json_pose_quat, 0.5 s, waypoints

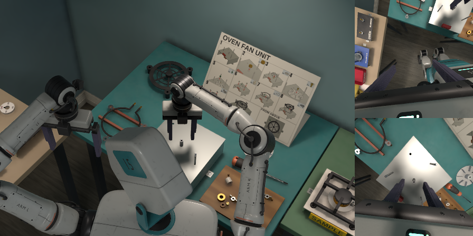R 491 -2 987, 0 0 -100, 19 -98 0, 64. L 249 277 1184, 0 0 -100, 0 -100 0, 128. Base. Camera -548 -152 2419, 61 10 -79, 17 -99 1
{"right": {"position": [0.491, -0.002, 0.987], "rotation": [0.000, 0.996, 0.093, -0.001], "gripper": 0.064}, "left": {"position": [0.249, 0.277, 1.184], "rotation": [0.000, 1.000, 0.000, 0.000], "gripper": 0.128}, "base": [0.000, 0.000, 0.000]}

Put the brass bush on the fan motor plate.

{"right": {"position": [0.446, -0.052, 1.025], "rotation": [0.001, 0.981, 0.196, -0.001], "gripper": 0.037}, "left": {"position": [0.249, 0.278, 1.184]}}
